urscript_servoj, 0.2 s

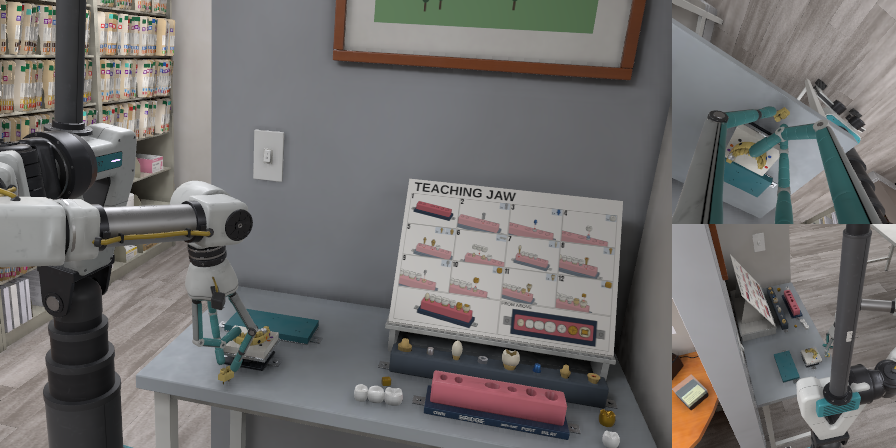R joints 105 58 -101 121 -88 76 55, 435 -150 41, 6 13 -99, -99 -12 -8, 39, tips 0 -20 199, -35 -20 145, -15 9 200. Torso joints 269. Camera 881 -980 579, -28 92 -28, 95 31 6
servoj([1.8292, 1.0174, -1.7689, 2.1116, -1.5325, 1.3272, 0.9577])
rq_move(198)
set_thumb([0.000, -0.020, 0.199])
set_index([-0.035, -0.020, 0.145])
set_middle([-0.015, 0.009, 0.200])
set_torso([0.269])

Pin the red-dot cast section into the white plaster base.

servoj([1.8227, 1.0098, -1.7744, 2.1095, -1.5443, 1.3262, 0.9727])
set_index([-0.034, -0.020, 0.146])
